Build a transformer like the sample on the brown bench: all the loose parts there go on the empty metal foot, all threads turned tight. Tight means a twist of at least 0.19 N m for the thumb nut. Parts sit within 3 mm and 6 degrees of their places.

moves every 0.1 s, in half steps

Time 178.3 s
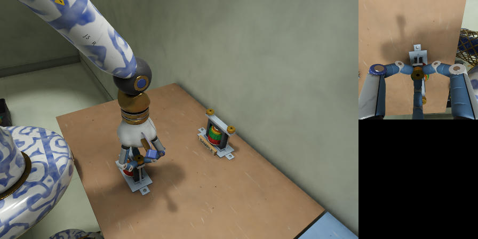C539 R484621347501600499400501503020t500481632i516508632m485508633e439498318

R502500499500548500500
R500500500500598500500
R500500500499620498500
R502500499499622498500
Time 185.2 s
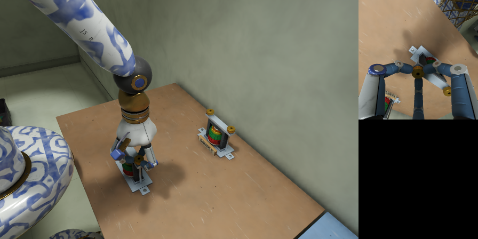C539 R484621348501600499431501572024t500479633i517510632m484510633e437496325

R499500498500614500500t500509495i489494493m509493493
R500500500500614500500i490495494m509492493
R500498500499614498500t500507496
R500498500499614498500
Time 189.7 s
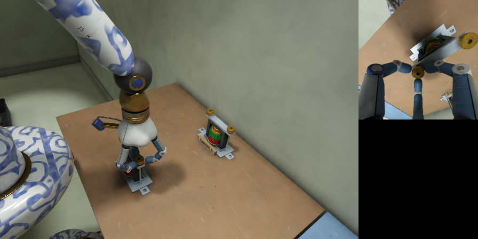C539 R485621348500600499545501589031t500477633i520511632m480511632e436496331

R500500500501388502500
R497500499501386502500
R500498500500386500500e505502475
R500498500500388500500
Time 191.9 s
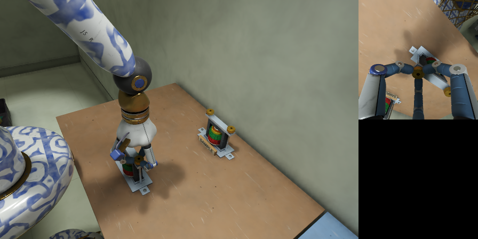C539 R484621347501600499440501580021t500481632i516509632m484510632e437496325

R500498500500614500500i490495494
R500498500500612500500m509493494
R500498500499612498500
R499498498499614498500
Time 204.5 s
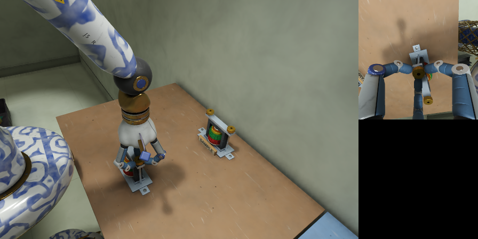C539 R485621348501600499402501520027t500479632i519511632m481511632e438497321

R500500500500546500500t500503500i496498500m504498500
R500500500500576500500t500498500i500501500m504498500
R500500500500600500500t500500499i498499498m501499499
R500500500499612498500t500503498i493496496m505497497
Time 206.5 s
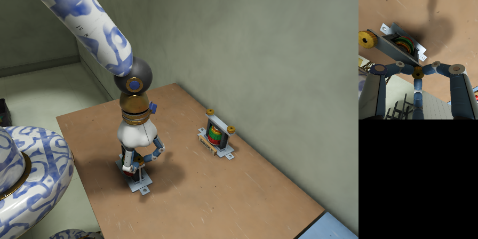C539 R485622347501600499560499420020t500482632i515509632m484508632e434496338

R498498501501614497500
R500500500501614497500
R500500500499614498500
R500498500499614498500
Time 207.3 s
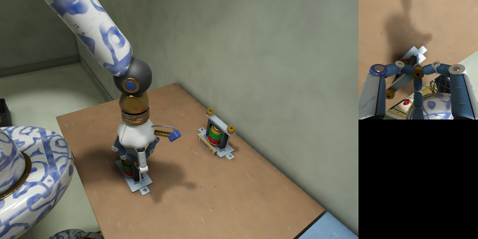C539 R484622347501600500436500424020t500481632i515509632m484508632e433496343

R500498500t500504498i496497498m506496496
Rt500503498i497497498m504497497
R503498501498498501500t500501499i498499499m502499499
R503498501500492500500t500499500i500500499m499500500
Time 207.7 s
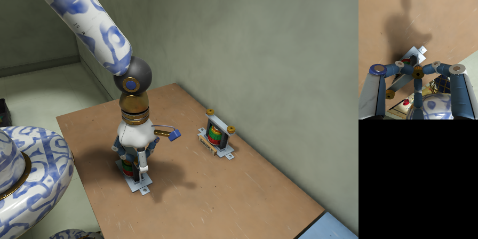C539 R484621348501600499437499423022t500481632i516509632m484509632e433496344

R503498501500476500500t500499500i501501500m499500500
R502498499500454500500t500498500m499500500
R500500500501426502500t500497500i502501500m499501500
R500500500501400502500i502501499m499501499
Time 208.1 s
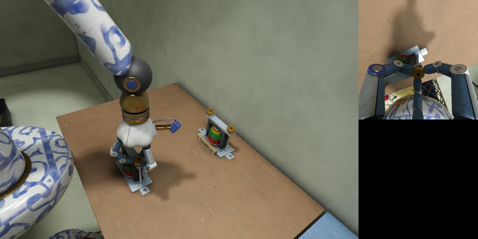C539 R485621348501600499465499407026t500479632i517510632m481509633e433496342

R500500500501390502500m499502499
R500500500501388502500
R500500500501386502500m500501500
R500498500501386502500i501500500m499500500
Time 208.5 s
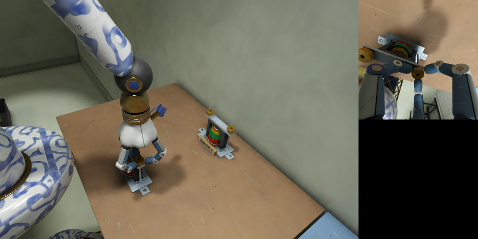C539 R485621348500600499554499416029t500477632i519511631m481511632e434496339

R500498500501388502500i501500501m499500501
R500500500500388500500t500499501i501501501
R500500500500386500500m500501501
R500500500499386503500m500501500
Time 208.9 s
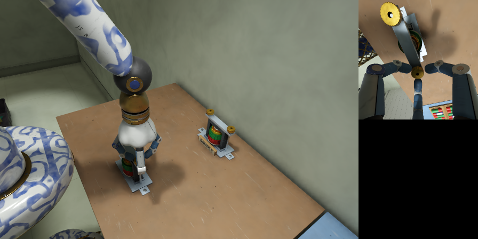C539 R485621348501600499596499473030t500477632i520512632m480511633e435496335

R500500500499388503500
R500500500501388502500
R500500500501386502500
R500500500501386502500
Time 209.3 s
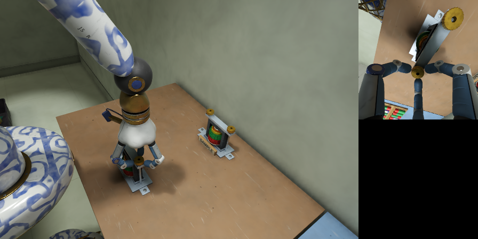C539 R485621348501600499579500562031t500476633i520512632m480512632e436496332

R500500500501388502500
R500500500501388502500
R500500500501388502500
R500498500500386500500
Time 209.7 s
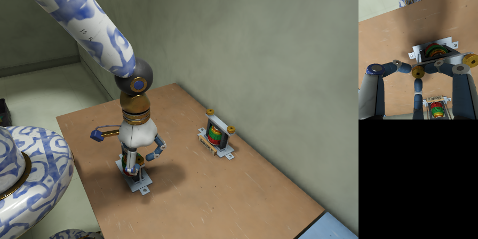C539 R485621348500600499508501600031t500476633i520512632m480512632e437496329

R500498500500386500500
R500500500501388502500e507504475
R500500500501388502500
R500500500500386500500
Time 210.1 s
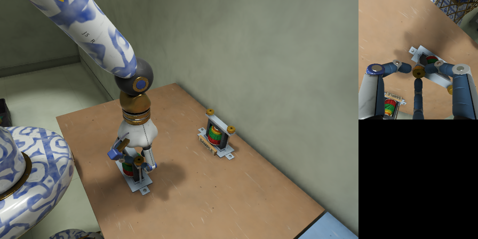C539 R485621348500600499439501579031t500476633i520512632m480512632e438497324

R498500501500386500500
R500500500500396500500
R499500498500434500500
R500500500
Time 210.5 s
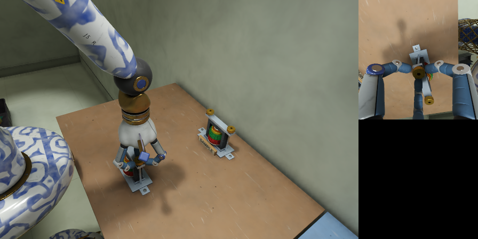C539 R485621347501600499402501520031t500476633i520512632m480512632e439497321

R500500500500496500500
hold
hold
R500498500500504500500t500503500i498499500m502498500
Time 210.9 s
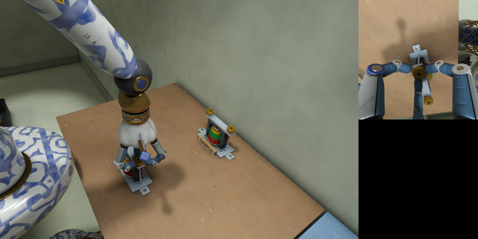C539 R485621347501600499402501520031t500476633i520512632m480512632e439497321

R500498500500508500500t500505500i496497500m504497500
R500500500500524500500t500505500
R500500500500546500500t500504500i496497500m504498500
R500500500500576500500t500504500i501501500m501500500
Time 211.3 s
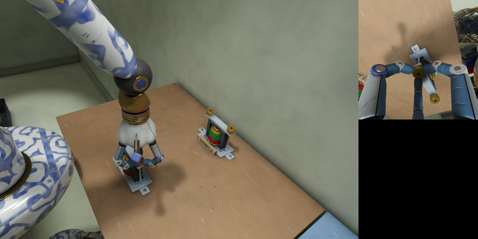C539 R485621347501600499410501544023t500481633i518509633m483510633e438497322

R500500500500600500500t500500499i497499498m503498498
R500500500499610498500t500503496i492497495m507495495
R498500501499612498500t500506495i488494493m510493493
R500500500500612500500
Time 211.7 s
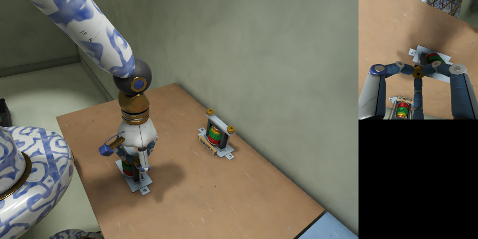C539 R484621348501600499469501595021t500481632i516508632m484508632e437496326

R500500500500614500500
R500500500499614498500
R500500500499612498500
R500500500499612498500
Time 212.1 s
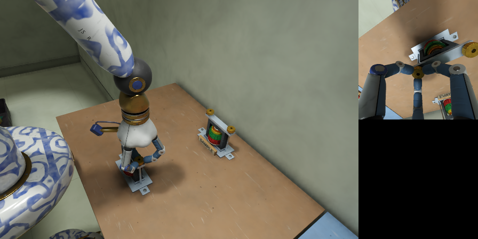C539 R485622348501600499549500587020t500482632i516509632m484508632e436496330

R500500500500614500500
R500500500500614500500
R500500500499614498500
R500500500499612498500
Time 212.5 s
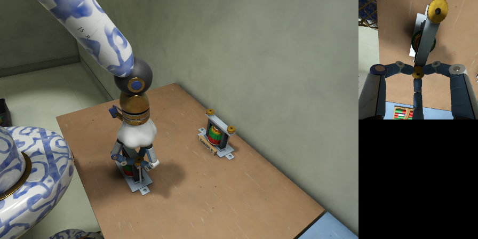C539 R485622348501600499598500521020t500482632i516509632m484508632e435496333

R500500500499612498500
R500500500499614498500
R500500500499614498500
R500500500499612498500
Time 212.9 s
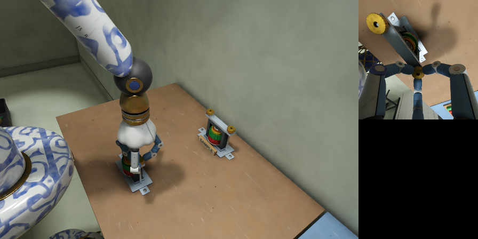C539 R484622348500600499582499442020t500482632i516509632m484508632e434496337

R500500500499612498500
R502500499499614498500e499498509
R502500499499614498500
R502500499499612498500
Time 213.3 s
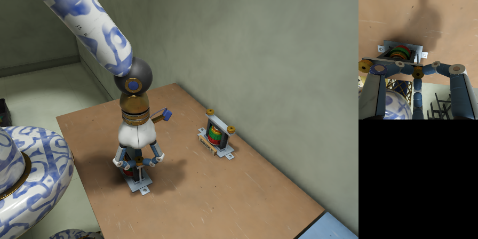C539 R484622347500600499522499403020t500481632i516509632m484508632e434496339

R500500500499612498500
R500500500499614498500
R502500499499606498500
R502498499499566498500
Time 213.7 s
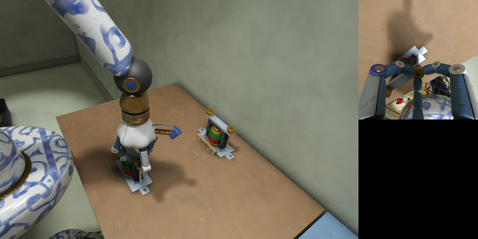C539 R484622348500600499439500421020t500482632i516509632m484508632e433496343

R502498499500524500500
R502500499500504500500
Ri492494494m511496493
hold
Rt500505497i494496496m508497495
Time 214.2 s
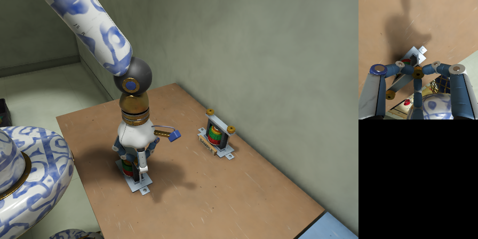C539 R484622348501600499435500424020t500482632i516508632m484508632e433496344

R502498499500496500500t500502499i498499499m503499499
R502498499500492500500t500499500i500501500m499500500
R502498499500474500500t500498500i501501500m499500500
R500500500500452500500t500498500i502501500m499501500
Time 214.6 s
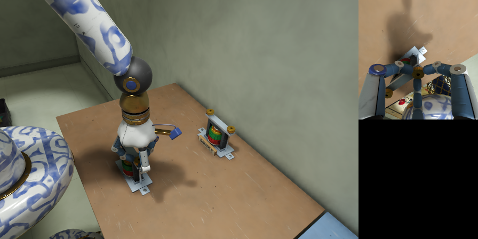C539 R485621348501600499445500416024t500480632i517510632m481509633e433496343

R500500500501424502500t500497500i502501500m499501500
R500500500499400503500i502501500m499502500
R500500500501388502500
R500500500501386502500i502500500
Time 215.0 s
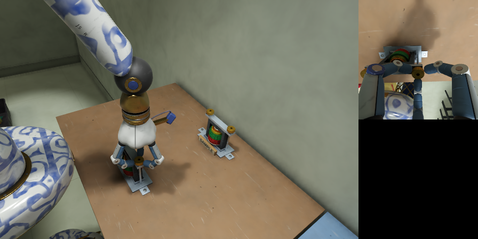C539 R485622348500600499515499401028t500478632i519511632m480510633e434496340

R500500500501388502500m499501500
R500500500501388502500i501501501
R500500500501386502500t500499501
R500498500501386502500i501501500m500501500
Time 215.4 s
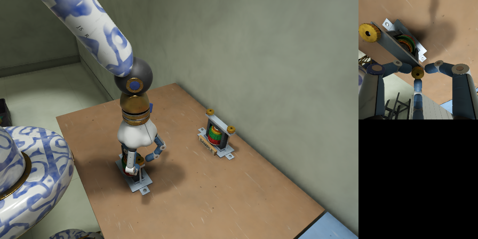C539 R485622348501600499577499436030t500477632i520512633m480511633e435496337

R500498500501386502500
R500500500501388502500
R500500500501388502500
R500500500501386502500
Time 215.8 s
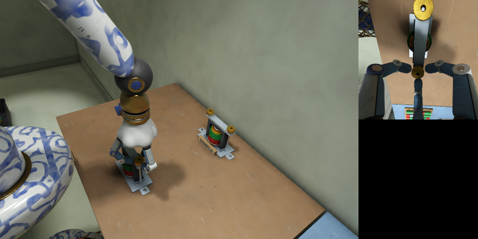C539 R485622348500600499599500514031t500476633i520512632m480512633e435496334

R500500500500386500500
R500500500500388500500
R500500500501388502500
R500500500499386503500
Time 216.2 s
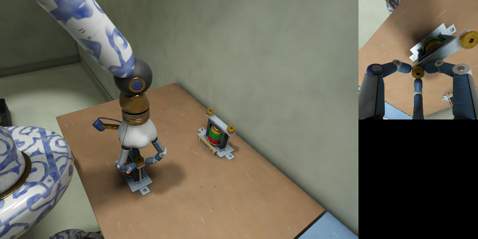C539 R485622348501600499547500588031t500476633i521512632m480512633e436496331

R500500500501386502500
R500500500501388502500
R500500500500388500500
R500500500500386500500e507502475
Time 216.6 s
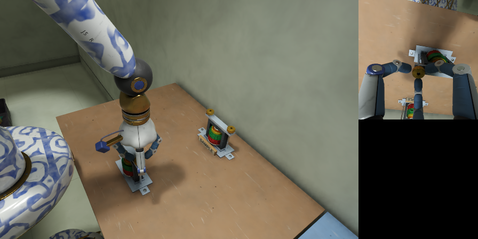C539 R485622348501600499466501594031t500476633i521512632m480512633e437496327

R500498500501386502500
R500498500501388502500
R500500500500388500500
R498500501500394500500
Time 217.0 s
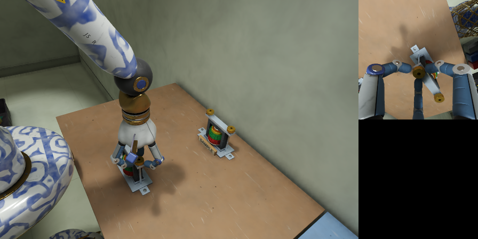C539 R485622348501600499408501538031t500476633i521512632m480512633e439497322

R500500500500434500500
R500500500500476500500
hold
hold
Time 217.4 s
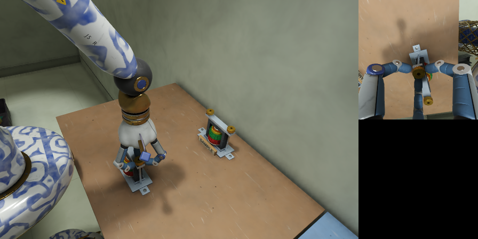C539 R485622348501600499402501519031t500476633i521512632m480512633e439497320

R500500500500502500500t500503500i498499500m503498500
R499500498500508500500t500506500i496498500m504497500
R499500498500524500500m504497500
R500500500500546500500t500504500i496498500m505497500
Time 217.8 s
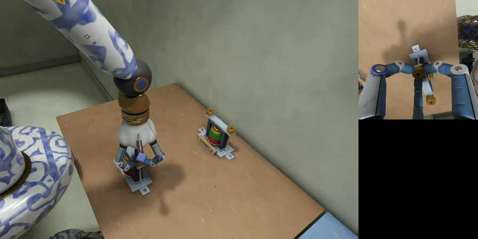C539 R485622347501600499405501531024t500481633i518510633m483510633e439497321

R500500500500576500500t500499499i496497500m500500499
R500500500500600500500t500501498i497498498m504497497
R500500500500610500500t500505496i493496495m508495494
R500500500499612498500t500508495i489495492m511493492
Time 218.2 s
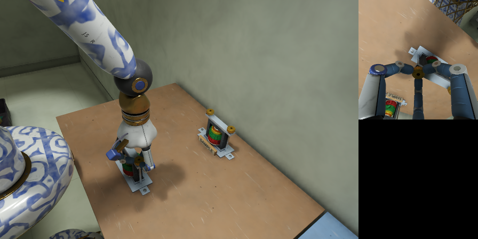C539 R485622347500600499449501586022t500481632i517509632m484510632e438497325

R500500500499612498500m510493493
R500498500499614498500i490496494
R500498500500614500500t500506497
R500498500500612500500
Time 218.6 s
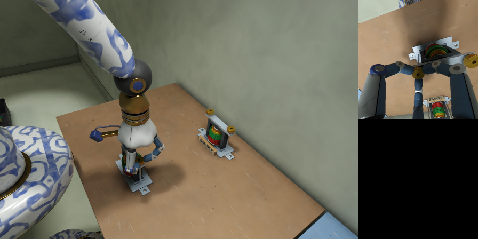C539 R484622347501600499520501598021t500482632i516508631m484510632e437496329

R500498500499612498500m509493494
R500498500499614498500
R500498500499614498500
R499498498499612498500
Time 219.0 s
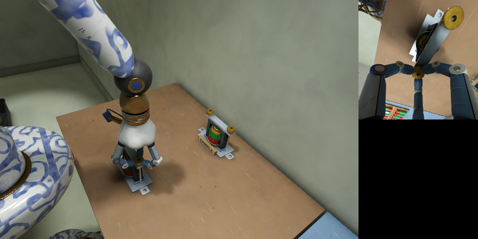C539 R485622347501600499586500551021t500482632i516508632m484509632e436496333

R499498498499612498500
R500498500501612497500
R500498500501614497500
R499498498499614498500
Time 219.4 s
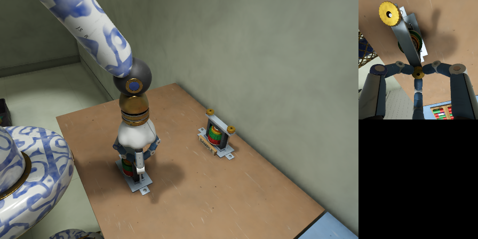C539 R484622347501600499592499461021t500482632i517508632m484509632e435496336

R500500500500612500500
R500500500499612498500e499500509
R499498498499612498500
R500498500499614498500i489497494m509492493
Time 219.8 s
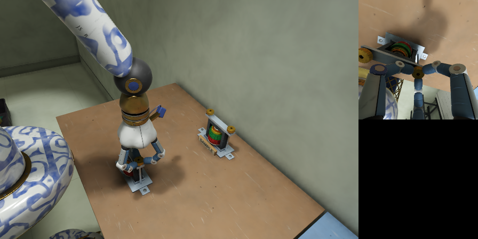C539 R484622347500600499534499406021t500481632i516508632m485509632e434496339

R500498500499614498500
R502498499499612498500
R500500500499612498500
R500498500499606498500
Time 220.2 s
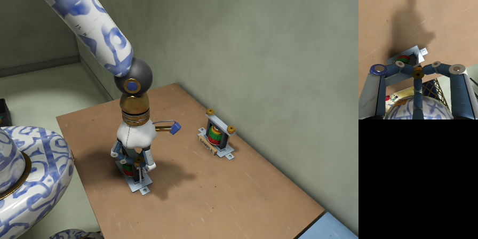C539 R484622348500600499454499411021t500481632i516509632m484508632e434496342

R499498498499568498500
hold
Rt500506497i492497495m508494495
Rt500505497i493498496m507494495
hold
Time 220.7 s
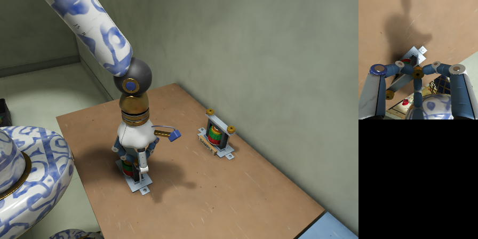C539 R484622347501600499437500422021t500481632i516509632m484508632e433496344

Rt500502499i497499498m503497498
R500498500500496500500t500499500i500500499m501500500
R500498500500482500500i501501500m500501500
R500498500500462500500t500499500i501501500m499501500
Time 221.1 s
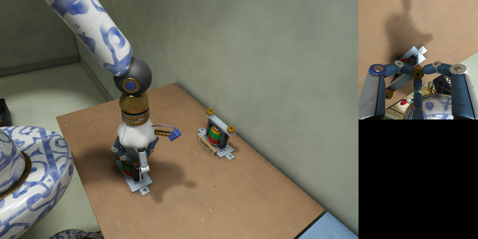C539 R484622347501600499441500419024t500480632i517510632m483509633e433496344

R500500500501434502500t500498500i502501500m498501500
R500500500501408502500t500497499m498501499
R500500500501392502500t500498500i502501500
R500500500501388502500m498501500
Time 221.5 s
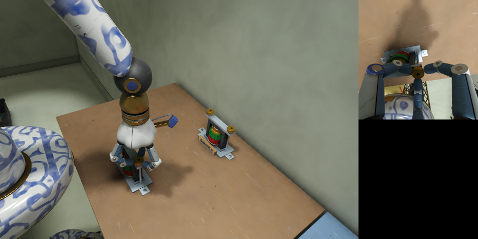C539 R484622347500600499499499400028t500477632i519511632m481510632e434496341

R500500500501388502500i501501500m499501500
R500500500501388502500i501501500m499501500
R500498500501388502500m500501500
R500498500501388502500
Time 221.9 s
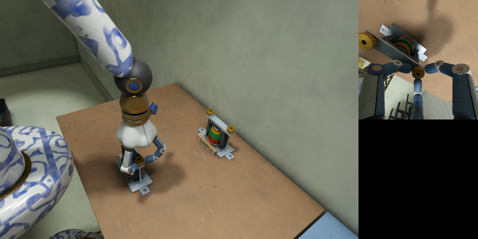C539 R484622348500600499573499432030t500477632i520512632m480511632e435496337

R500500500500388500500
R500500500500388500500
R500500500501388502500
R500500500501388502500
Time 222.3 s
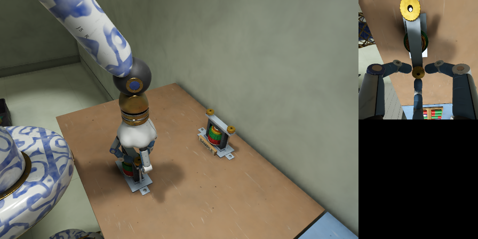C539 R484622347501600499600499508030t500477632i520512632m480511632e435496334

R500500500501388502500
R500500500499388503500
R500500500499388503500
R500500500501388502500
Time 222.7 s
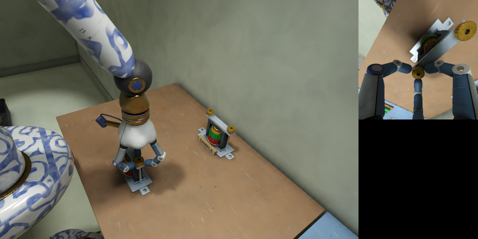C539 R484622347500600499562501579030t500477632i520512632m480511632e436496331

R500498500501390502500
R500498500500388500500
R500500500500388500500
R500500500501388502500
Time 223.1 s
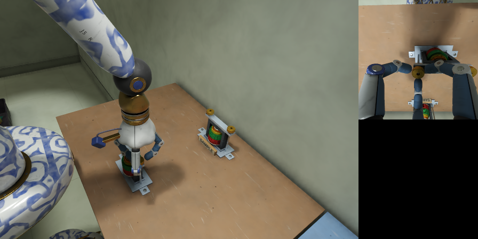C539 R484622347501600499484501599030t500477632i520512632m480511632e437496328

R500500500501388502500
R500500500501390502500
R500500500500422500500
R500500500500466500500
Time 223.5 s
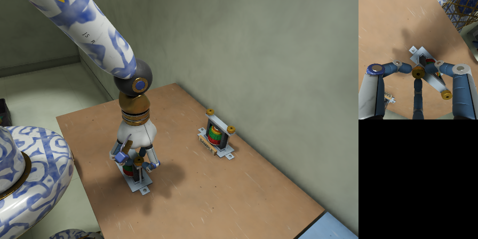C539 R485622347501600499422501563030t500477632i520512632m480511632e438497324

R500500500500492500500
hold
Rt500501500m501500500
Rt500505500i496498500m504498500
hold
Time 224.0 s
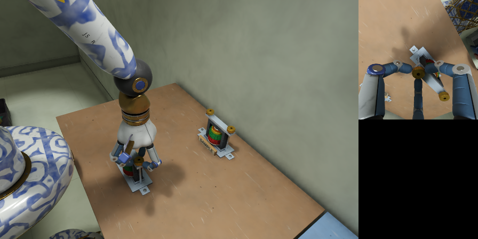C539 R485622347501600499420501560028t500478632i519511632m481511632e438497324

R498500501t500504500i496498500m504498500
Rt500498500i501500500m504498500
Rt500503497i495496496m506497496
Rt500511493i486492490m514492489
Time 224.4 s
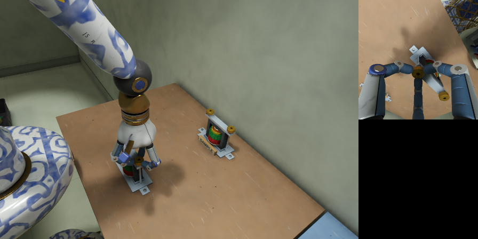C539 R484622348501600499420501560022t500480632i517509631m484509632e438497324

Rt500513493i484491489m515491488
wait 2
Rt500511493m515491489
R500498500500512500500t500512492i485491489m515491488
R500498500500528500500m516490488
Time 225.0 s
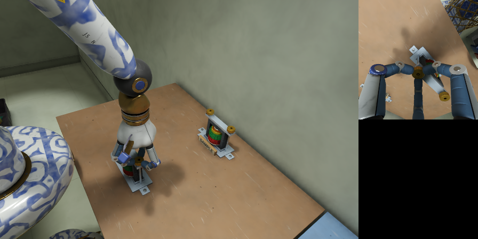C539 R484622348501600499422501563021t500481632i516509631m485509632e438497324

R499498498500558500500i484490488
R499498498499590498500t500513492m516490487
R499498498499608498500t500514491i482489486m518489485e493498513
R499498498499614498500t500516489i480488484m520487483
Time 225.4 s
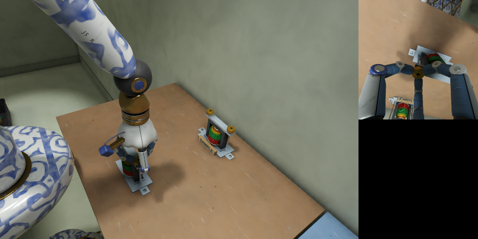C539 R485622348501600499469501595021t500482632i516509631m485509632e438496327

R499498498500614500500
R498498501499614498500
R498498501499614498500
R498498501501614497500
